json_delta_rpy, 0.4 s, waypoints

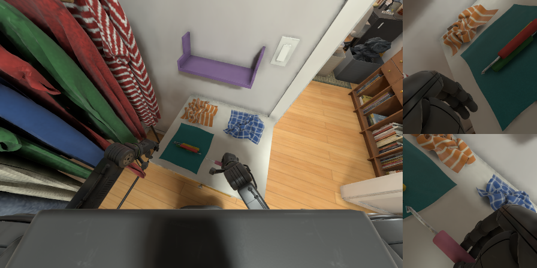R 345 -88 886, 3 13 -99, 97 -25 0, 11, tips 13 26 104, 18 51 106, 3 49 105, -10 46 103, -23 46 92. L 397 247 893, 1 0 -100, -93 38 -1, 29, tips 12 -18 105, 18 -60 105, 3 -60 105, -11 -60 102, -23 -62 92. Base. Head 0 57. Camera 125 25 1498, 54 -1 -84, 0 -100 2

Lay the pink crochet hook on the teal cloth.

{"right": {"position": {"x": 57.7, "y": 69.6, "z": 1.9}, "rotation": {"roll": 0.1, "pitch": -0.2, "yaw": 0.1}, "grip": 0.00, "thumb": {"thumb_x": -0.9, "thumb_y": 15.0, "thumb_z": -5.0}, "index": {"index_x": -0.5, "index_y": -10.0, "index_z": -3.3}, "middle": {"middle_x": 0.2, "middle_y": -2.2, "middle_z": -1.0}, "ring": {"ring_x": 0.1, "ring_y": -3.9, "ring_z": -1.9}, "little": {"little_x": 0.1, "little_y": 0.0, "little_z": 0.0}}, "left": {"position": {"x": -0.1, "y": 0.0, "z": -0.1}, "thumb": {"thumb_x": 0.2, "thumb_y": -0.3, "thumb_z": 0.0}, "index": {"index_x": 0.0, "index_y": -0.1, "index_z": 0.0}, "middle": {"middle_x": 0.0, "middle_y": 0.8, "middle_z": -0.1}, "ring": {"ring_x": 0.0, "ring_y": -0.5, "ring_z": -0.2}, "little": {"little_x": -0.4, "little_y": 0.1, "little_z": 0.0}}}
